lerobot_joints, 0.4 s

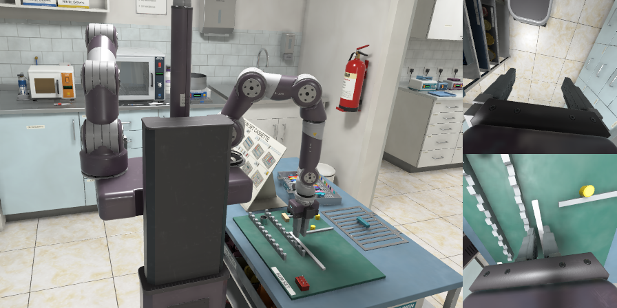R joints 116 24 56 99 -3 2 68, -58 -435 53, 0 0 -100, 0 -100 0, 17. L joints -7 14 31 108 0 27 7, 385 148 199, 0 0 -100, 0 100 0, 94. Torso joints 831. Base. Camera -1034 251 776, 86 -36 -36, -36 -93 7
{"right_j1.pos": 115.5, "right_j2.pos": 23.6, "right_j3.pos": 55.6, "right_j4.pos": 98.6, "right_j5.pos": -3.1, "right_j6.pos": 1.9, "right_j7.pos": 67.6, "right_grip.pos": 18, "left_j1.pos": -7.0, "left_j2.pos": 13.6, "left_j3.pos": 30.9, "left_j4.pos": 108.3, "left_j5.pos": 0.0, "left_j6.pos": 27.3, "left_j7.pos": 7.0, "left_grip.pos": 100, "t1.pos": 831.3, "forward.pos": 0.0, "left.pos": 0.0, "turn_left.pos": 0.0}

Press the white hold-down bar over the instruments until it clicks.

{"right_j1.pos": 115.6, "right_j2.pos": 26.4, "right_j3.pos": 60.9, "right_j4.pos": 91.5, "right_j5.pos": -4.6, "right_j6.pos": 0.9, "right_j7.pos": 69.1, "right_grip.pos": 18, "left_j1.pos": -7.0, "left_j2.pos": 13.6, "left_j3.pos": 30.9, "left_j4.pos": 108.3, "left_j5.pos": 0.0, "left_j6.pos": 27.3, "left_j7.pos": 7.0, "left_grip.pos": 100, "t1.pos": 831.3, "forward.pos": 0.1, "left.pos": 0.1, "turn_left.pos": 0.0}
